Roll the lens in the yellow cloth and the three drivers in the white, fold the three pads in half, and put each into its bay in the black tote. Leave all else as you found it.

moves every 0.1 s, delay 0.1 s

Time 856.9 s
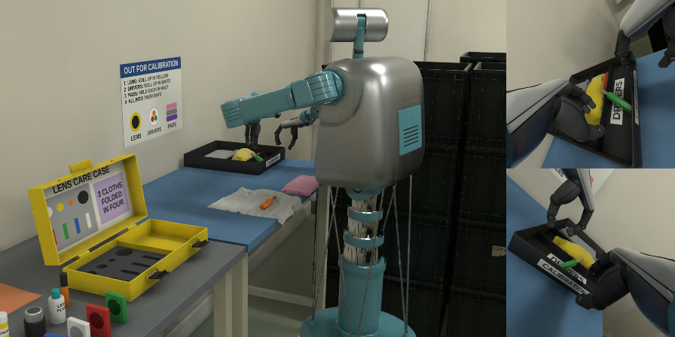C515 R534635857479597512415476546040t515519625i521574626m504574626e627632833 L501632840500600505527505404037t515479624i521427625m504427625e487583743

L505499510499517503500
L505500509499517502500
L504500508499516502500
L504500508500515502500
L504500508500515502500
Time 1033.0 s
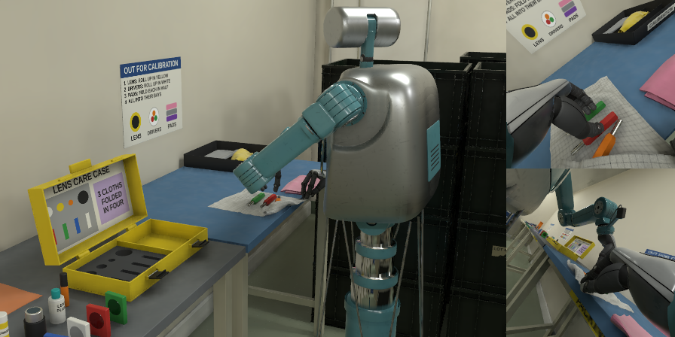C515 R549655739446570453437429468000t515542626i523550626m504546625e634593800 L516646735511598518585500447029t515475625i521431625m505431625e503609647

L496498489500507503500t500501500m500499500e490493487
L495497486500508504500
L495497485500509504500t500501500i500499500
L495498484501509505500
L494498483501510505500t500501500m500499500
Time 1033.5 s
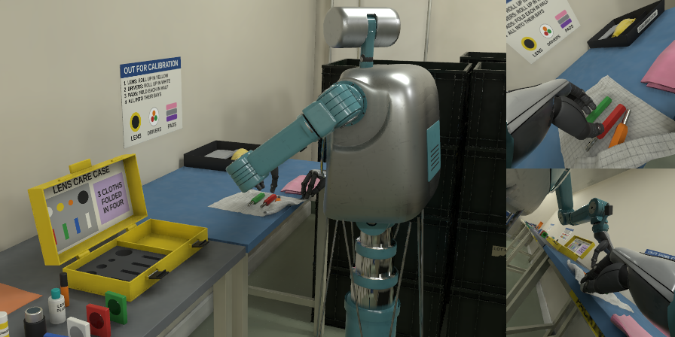C515 R549655739446570453437429468000t515542626i523550626m504546625e634593800 L513644729506598517576506436031t515476625i521430625m504430625e499606639

R500500500 L493498482501510505500
L493498482501510505500
L494499482502510505500
L494499483502510505500e494489474
L495499485502508504500e495489476
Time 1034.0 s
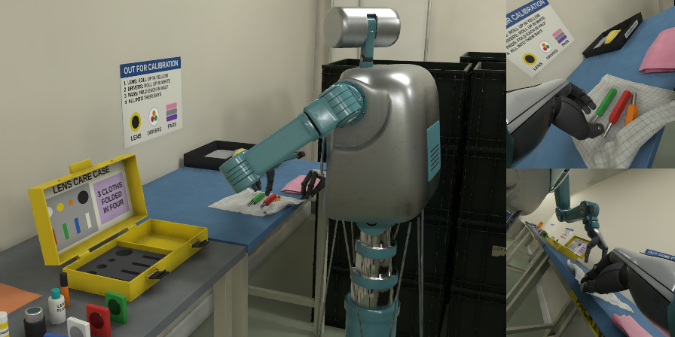C515 R549655739446570453437429468000t515542626i523550626m504546625e634593800 L510643719500598519562515423032t515477625i521430625m504429625e495602625

L495499487502507504500t500501500i500499500
L496500489501506503500
L497500491501505502500
L498500495
hold
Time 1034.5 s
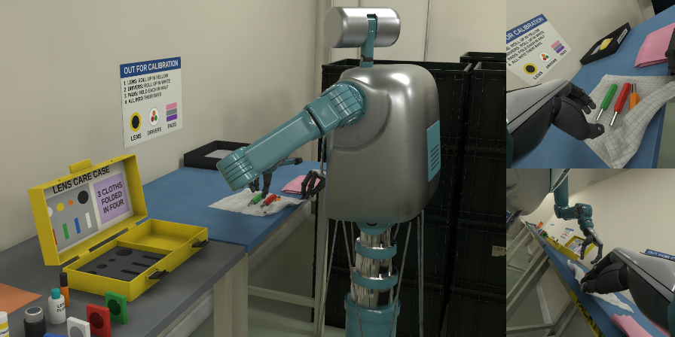C515 R549655739446570453437429468000t515542626i523550626m504546625e634593800 L507643713496597522552521417033t515477625i521429625m504429625e494598614

L500500500
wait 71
L498500505499498500500t500499500i500501500
L497500509498496500500t500498500i500503500m500502500
L496500512497494500500t501495499i500502500m500501500
L496500514496493500500t500497500i500502500m500502500
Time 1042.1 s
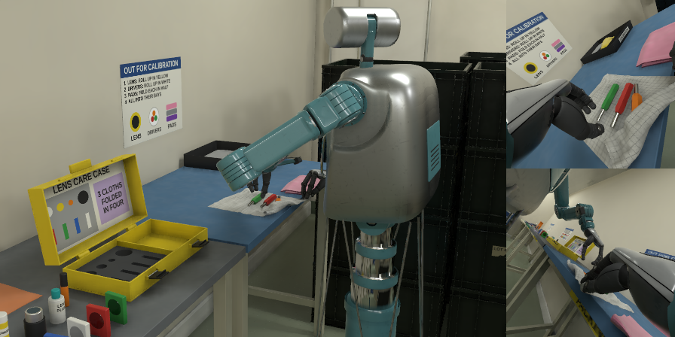C515 R549655739446570453437429468000t515542626i523550626m504546625e634593800 L507643715496598521554520418032t515477625i521430625m504429625e494598617

L495500515496492499500t500497500i500502500
L494501516496492499500t500494499i500505499m500502499
L494501517495492499500t500499500i500501500m500501500
L494501518495491499500t501495499i500503500m500502500
L494501518495491498500t500500501i500500501
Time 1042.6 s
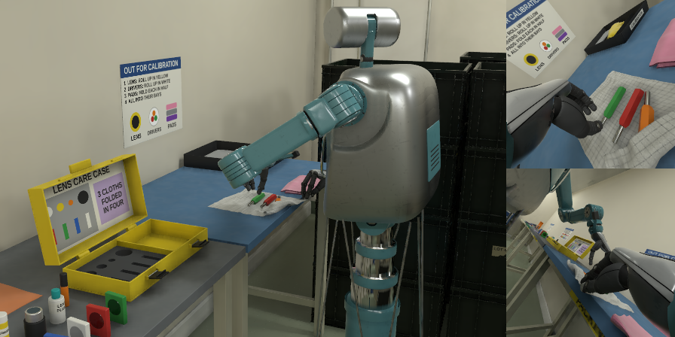C515 R549655739446570453437430468000t515542626i523550626m504546625e634593800 L504644723495599512566512426022t515471624i521434625m505432625e494600630

L494501517495491498500t500498500i500504500m500505500e502498528
L494502517496491498500i500504500e503497527
L495502516496491497500t500497500i500505500m500505500
L495502515496491497500t500499500i500501500m499500500
L495502514496492497500t500493498i500505498m500502499
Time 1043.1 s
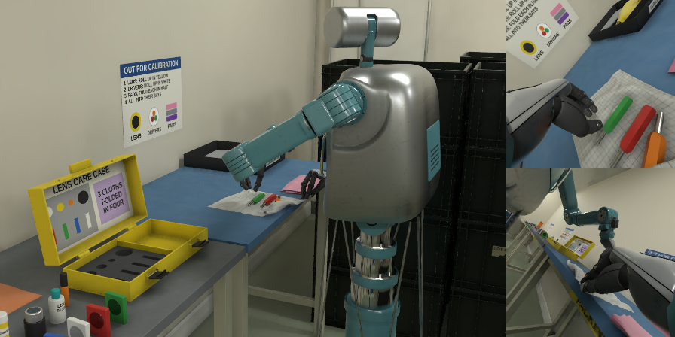C515 R549655739446570453437430468000t515542626i523550626m504546625e634593800 L501645732499600503578503437016t515469624i521438626m505437625e496600645

L496502512497493497500t500497500i500502500m500503500
L497503511497494497500t500495499i500504499m500502500
L497504510497494496500t500502501i500499501
L497506508497494495500t500500501i500501500m500502500
L498509507498494495500t500496499i500503499m500502499
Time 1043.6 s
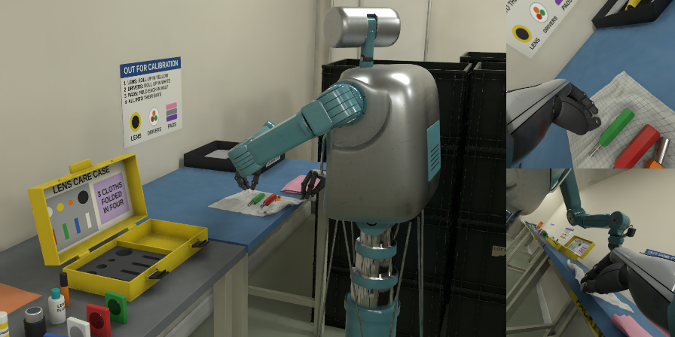C515 R549655739446570453437429468000t515542626i523550626m504546625e634593800 L499646738506600496585493448008t515464624i521442625m504440625e499600655

L499511506498495496500t500499500i500501500m500501500
L499510505498496497500t500499500
L499509503499497498500t500493498i500503499m500502500
L500508502t500499501i500501501m500503501
L500507500500500499500t500496499i500503499m500501500
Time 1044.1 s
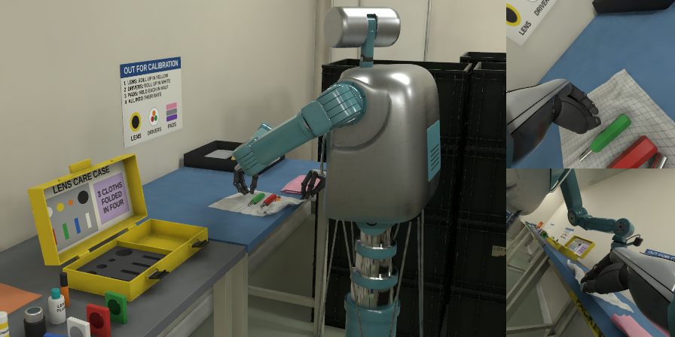C515 R549655739446570453437429468000t515542626i523550626m504546625e634593800 L498651741513599493589485456004t515461624i521443625m504441625e502601660

L500507500t500503501i500499501m500501500
L499506500m500501500
L500505500i500499501
L500504500
L500503500
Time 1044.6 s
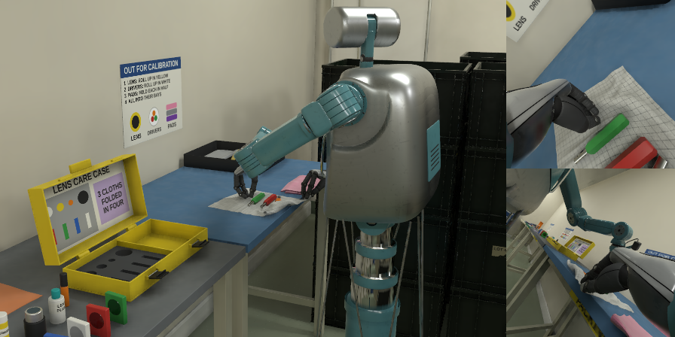C515 R549655739446570453437429468000t515542626i523550626m504546625e634593800 L498655741514599493589484456002t515461624i521444626m504444625e503602660

L500502500t500501501
Li500499500
Lt500502500i500498500m500498500
L501500499
L502500499500500501500t500502500
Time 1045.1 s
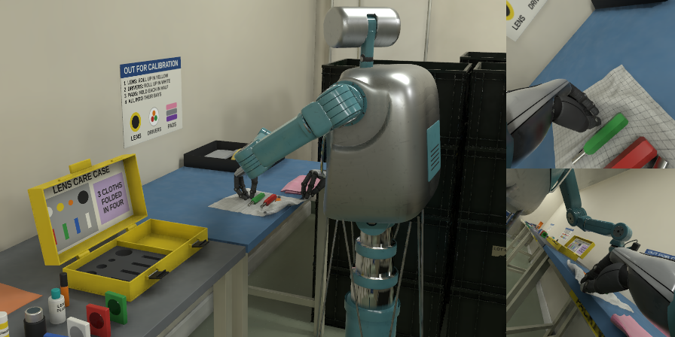C515 R549655739446570453437429468000t515542626i523550626m504546625e634593800 L498656741514599493589484456004t515463625i521444626m504444625e504602660

L502500499t500503500i500497500m500497500
L503500499
L503500499t500505500i500496500m500496500
L503499499t500502500i500498500m500498500
L503499498t500506500i500495500m500495500
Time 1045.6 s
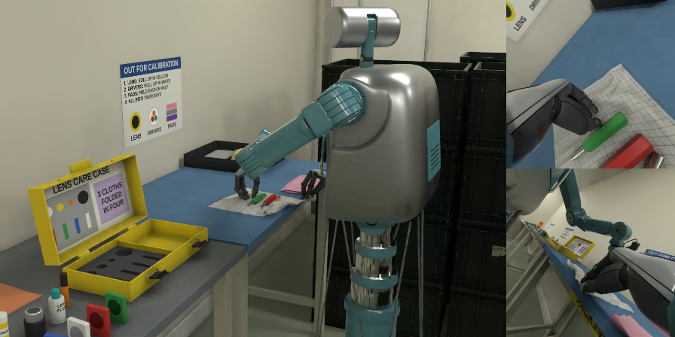C515 R549655739446570453437429468000t515542626i523550626m504546625e634593800 L500656740513599493589485456011t515466624i521440626m504440625e504603660

L503500498500500501500t500503500i500498500m500498500
Lt500506500i500494500m500495500
L502500499t500503500i500498500m500498500
L503499499t500507500i500495500m500495500
L503500499t500503500i500498500m500498500
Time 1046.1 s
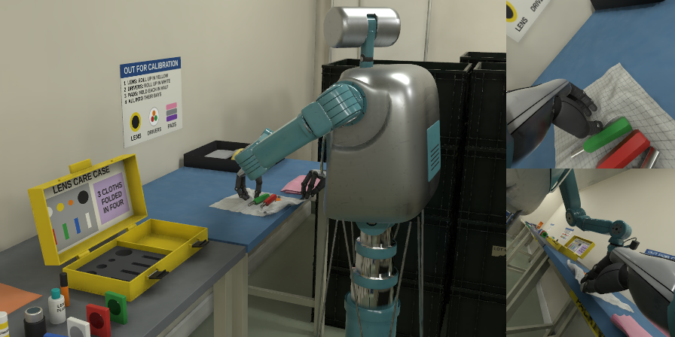C515 R549655739446570453437429468000t515542626i523550626m504546625e634593800 L501655740512599493589486456023t515472624i521434626m504434625e504603659

L502500499501500500500t500504500i500496500m500496500
Lt500503500
hold
hold
Lt500501500
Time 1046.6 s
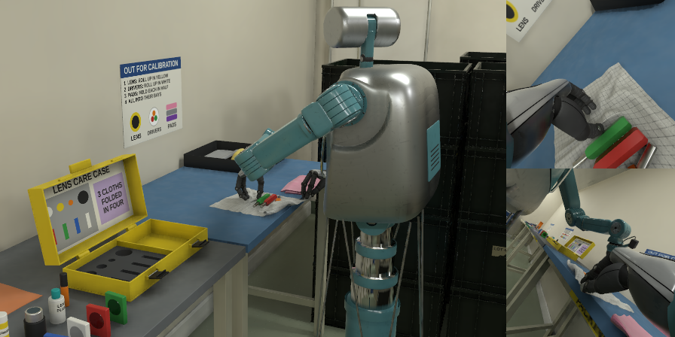C515 R549655739446570453437429468000t515542626i523550626m504546625e634593800 L502655739512599494589486456032t515477624i521430626m504430625e504604659

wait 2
L500498500
R500499500 L500495500500500501500e496495501
L500493500500501501500
R500499500 L499492499500501501500t501500500
R500498500 L499491499501502501500
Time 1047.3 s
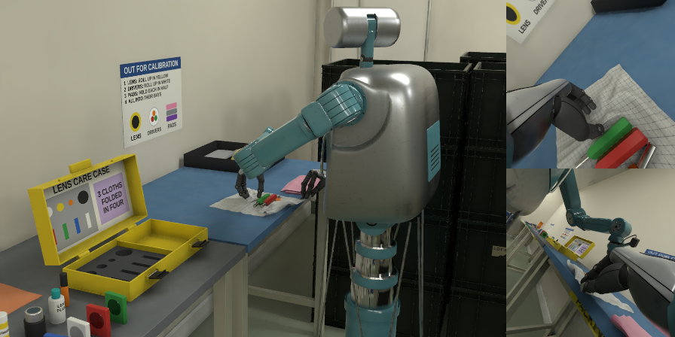C515 R549655739446570453437429468000t515542626i523550626m504546625e634593800 L502654739511599494589487456033t515477624i521430626m504430625e503602659

R500498500 L499491499501502502500
R499498500 L499492498501502502500
R499498501 L500493497501503502500
R500498501 L500494496501504502500
R500498500 L500494494501505503500
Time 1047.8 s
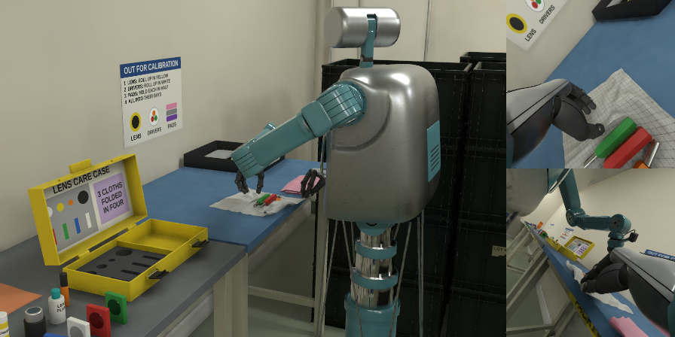C515 R549654739446570453437429468000t515542626i523550626m504546625e634592800 L501649739508600496587491452033t515477624i521430626m504430625e501601657

R499497500 L500494491502506504500
R499497501 L501494487503507504500
R498497501501500500500 L502495484503509504500
R498496501 L502495482503510504500
R497495501501500499500 L502495480504511505500
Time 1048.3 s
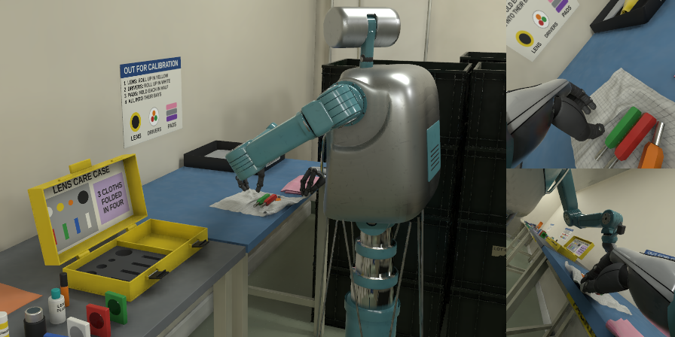C515 R548653739446570453437430467000t515542626i523550626m504546625e634591801 L501646733501600500581499441033t515477624i521430626m504430625e497601649

R497495501 L502495479504511505500i500499500m500499500
R496494501501500499500 L503496479504511504500
R496494502501500499500 L503498480505511504500e494495468
R496494502501500499500 L503499481505510504500
R496494501501500499500 L502499482505510504500t500501500
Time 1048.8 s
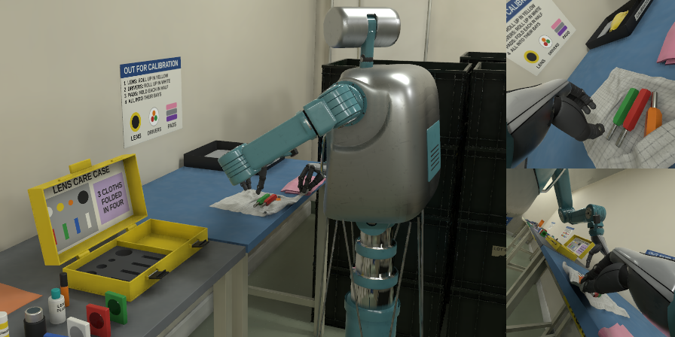C515 R547650740448572454435431466000t515542626i523550626m504546625e634589802 L502643722492599509566512426034t515477624i521429626m504429625e493599632

R496495501502500498500 L502500483505510504500
R496495502 L502501484505509504500
R496495502501500499500 L503501484506509504500
R496495501501500499500 L503502484506510503500
R497496501501500499500 L503503483507510503500
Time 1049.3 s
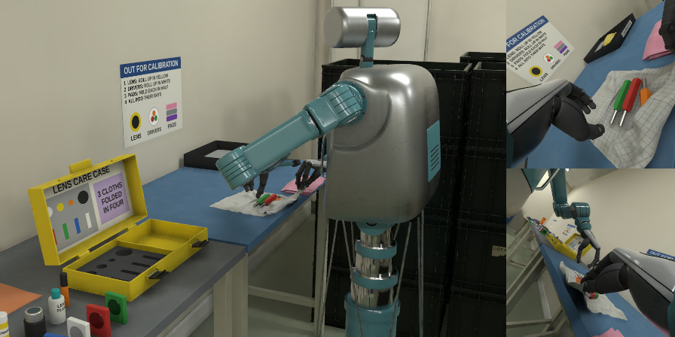C515 R544647741449574456434434464000t515542626i523550626m504546625e634587803 L503643714487597520551524417034t515478624i521429626m504429625e493598616

R497496501501500499500 L503503483507510503500
R498497501 L503504483507510503500
R498498501 L503504484508510503500i500499500m500499500
L503504484508510503500
L502504485507509502500
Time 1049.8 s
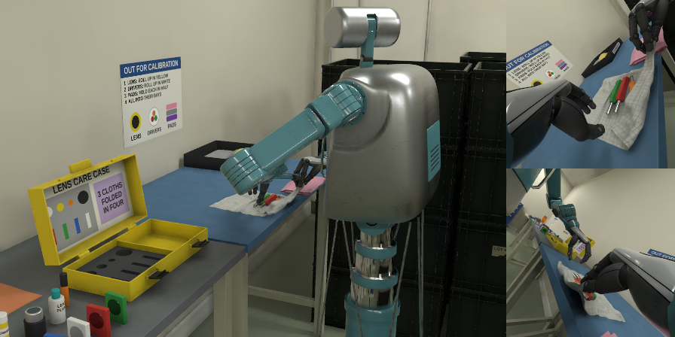C515 R543645742451576457433435463000t515542626i523550626m504546625e633586803 L505645705486592536533538414035t515478624i521428626m504428625e498595598

L502504487506508502500
L502504488506508501500
L501504489506507501500
L501503491505506501500
L501503493504505501500
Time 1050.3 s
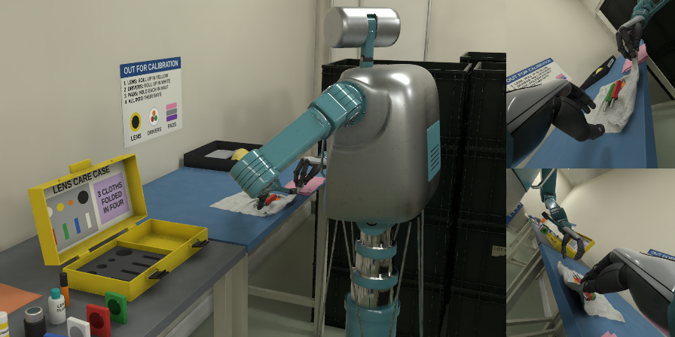C515 R543645742450575457433435464000t515542626i523550626m504546625e633586803 L506646699490587548518549415035t515478624i521428626m504428625e504593587

L501502495503503500500
L501501497
hold
hold
L500502500501501500500
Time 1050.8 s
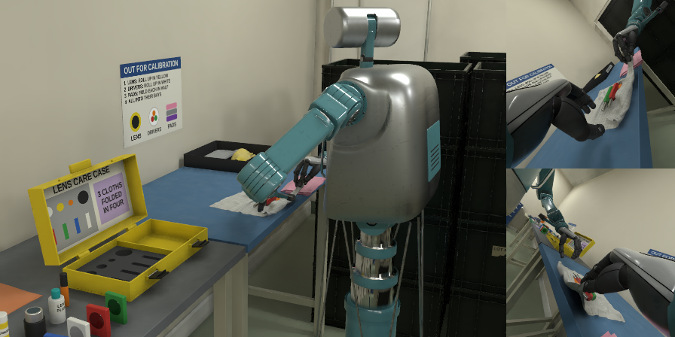C515 R543645742450575457433435464000t515542626i523550626m504546625e633586803 L507647696492585552513553416035t515478624i521428626m504428625e508594583

L502503500501503500500i500501500m500501500
L503504500502504501500
L503505500503504501500
L503506501503503500500t500499500
L504506501503504500500t500501500i500501500
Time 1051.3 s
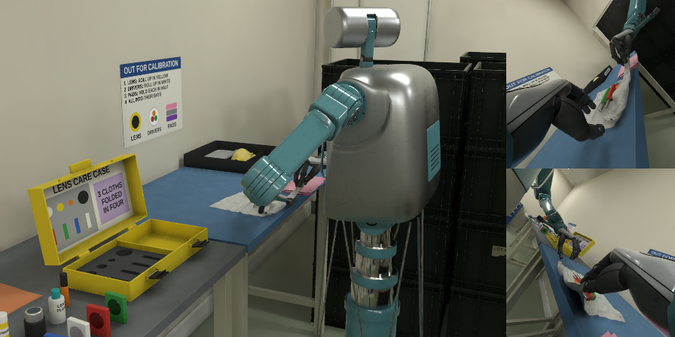C515 R543645742450575457433435464000t515542626i523550626m504546625e633586803 L508649696494583555509556417035t515478624i521429626m504429625e511597583

L504505501503504500500t500496500i500504500m500502500
L503505501502504500500t500499500i500501500m500501500
L503505502502503500500t500497500i500502500m500502500
L503504502503503500500t500501500i500499500m500499500
L502503502i500499500
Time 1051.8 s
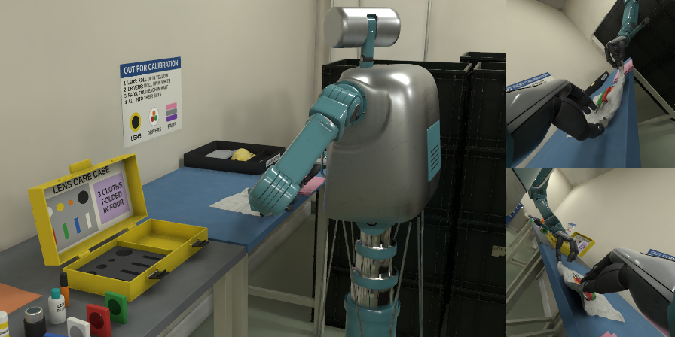C515 R543645742450575457433435464000t515542626i523550626m504546625e633586803 L510652697498580559503560420031t515476624i521431626m504430625e516603583

L502502503501501500500m500499500
L502501504501501500500
L501500505501500500500
L501500506
L501500507501500500500
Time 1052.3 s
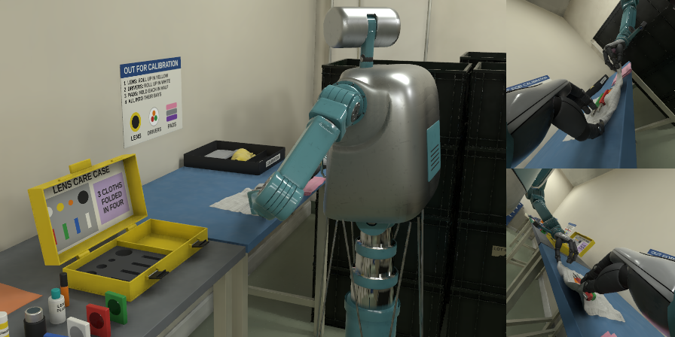C515 R543645742450575457433435464000t515542626i523550626m504546625e633586803 L511653699499579562501562421032t515477624i521430626m504429625e518606584

L501500507
L501500507
L501500506
L500500506
L500500506501500500500
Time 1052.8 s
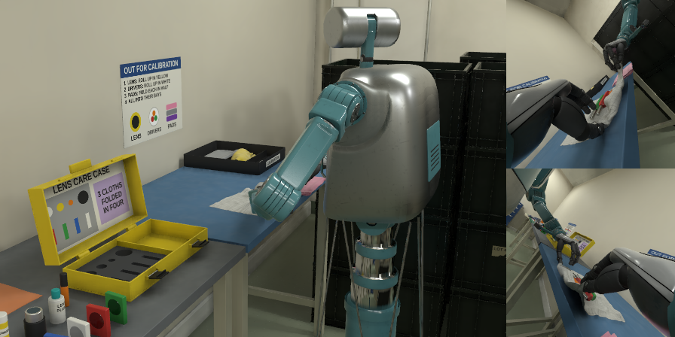C515 R543645742450576457433435464000t515542626i523550626m504546625e633586803 L511653703499578562501562422032t515477624i521430626m504429625e517607587

L500500506i500501500
L500500506t500499500m500501500
L499500506t500501500
L499500506501500500500t500499500
L499500505t500501500i500501500
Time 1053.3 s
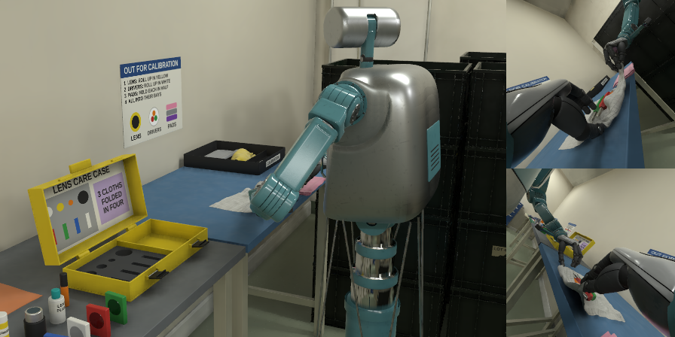C515 R543645742450575457433435464000t515542626i523550626m504546625e633586803 L511653706499578563501563422032t515477624i521431626m504430625e516609589

L499499504t500499500i500500499
L499499504i500499500
L499500503i500499500
L499500502
L500500501
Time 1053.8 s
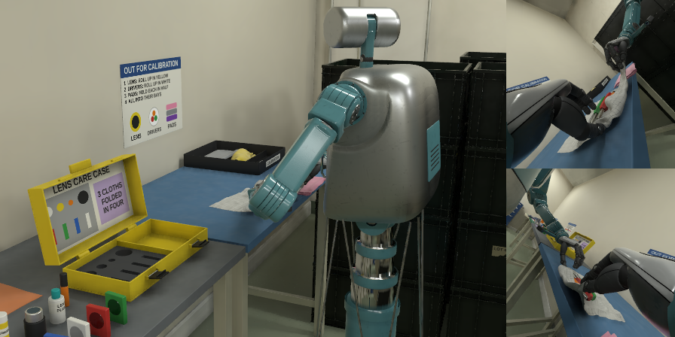C515 R543645742450575457433435464000t515542626i523550626m504546625e633586803 L511652709499577564501564423031t515476624i521430625m504430625e515610591

hold
hold
L500500501501500500500t500499500i500502500m500501500
L500499501t500495499i500504499m500502499
L499499501502500500500t500499500i500501500m500501500
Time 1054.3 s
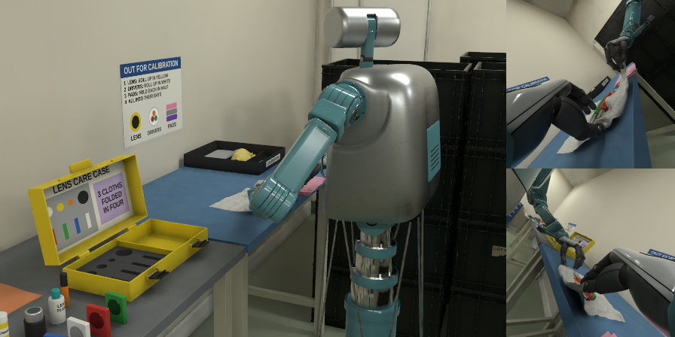C515 R543645742450575457433435464000t515542626i523550626m504546625e633586803 L511652709499577564501564423030t515476624i521431625m504430625e515610592

L498499501t500496500i500502500m500502500
L499499501502500500500t500501500i500499500m500499500
L499498502502500501500t500497500i500503500m500501500
L499499501502500501500t500501500i500501500
L499499501502500500500t500496500i500503500m500502500
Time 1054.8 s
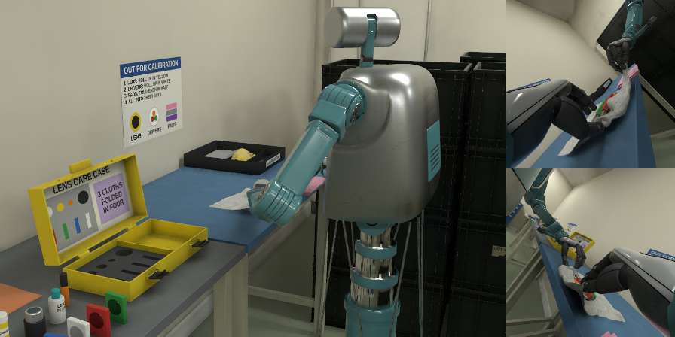C515 R543645742450575457433435464000t515542626i523550626m504546625e633586803 L510652710499574567501567426025t516473624i521434625m504432625e518612592

L499499500502500500500t500501500i500499500m500500501e511507500
L499499500502499500500t500496500i500503500m500501500e511507500
L499499500502499500500t499500500i500501500m500502500
L499498500502500500500t500498500i500502500m500502499
L499499500502501500500t500492498i500505499m500504499
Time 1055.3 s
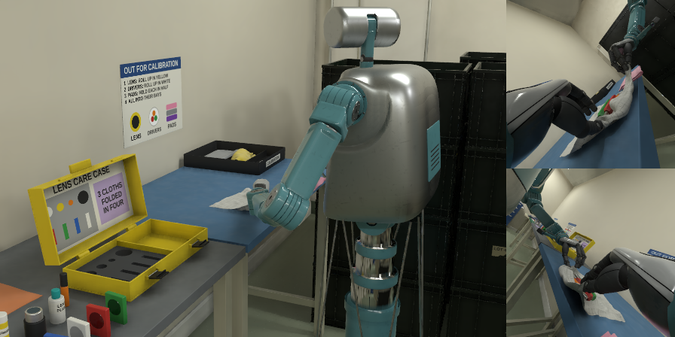C515 R543645742450575457433435464000t515542626i523550626m504546625e633586803 L510651710499572570501570428020t515470624i521436625m504434625e523615592

L499499500502500500500t500500501i500499500m500501500
L500500500502500500500t500498500i500502500m500501500
Lt500503501i500499500m500501500
L500500500t500498500i500501500m500501500
Lt501493498i500504499m500503499
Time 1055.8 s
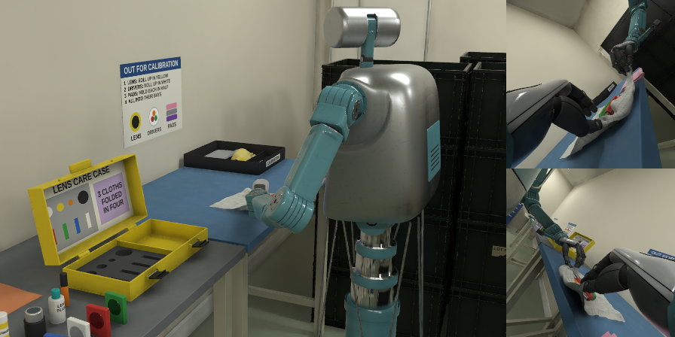C515 R543645742450575457433435464000t515542626i523550626m504546625e633586803 L509650710499570572501572430016t515468624i521438625m504436625e526617592

Lt499500500i500499500m500499500
Lt500503501i500499501m500501501
Lm500500501
hold
hold
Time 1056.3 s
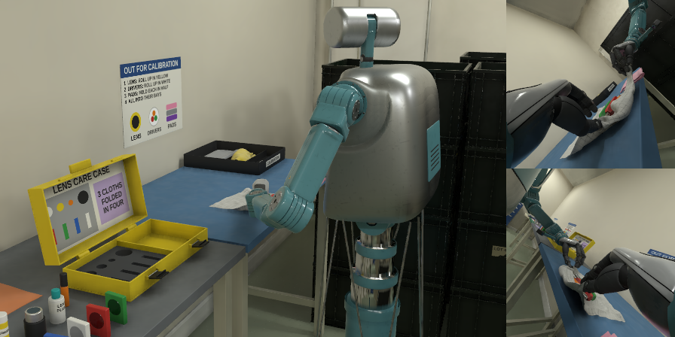C515 R543645742450575457433435464000t515542626i523550626m504546625e633586803 L509650710499570572501572430016t515469625i521438626m504437625e526617592

L500501499
L500501499499500500500t500501500i500499500m500499500
L500502498498500500500
L500502497498500500500t500502500i500498500m500498500
L500502497497500499500
L500502496497500500500t500502500i500498500
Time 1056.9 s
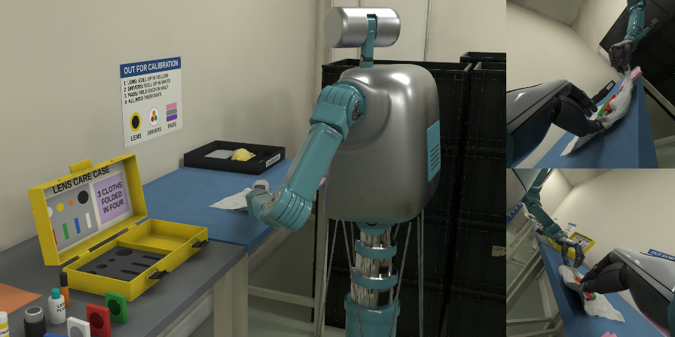C515 R543645742450575457433435464000t515542626i523550626m504546625e633586803 L509651709499572570501570428019t515470625i521436626m504436625e524616591

L500502495497500500500m500499500
L500501495t500502500i500498500m500498500
L500501495498500500500
L500501494497500500500t500502500i500498500m500498500
L499501493497499500500
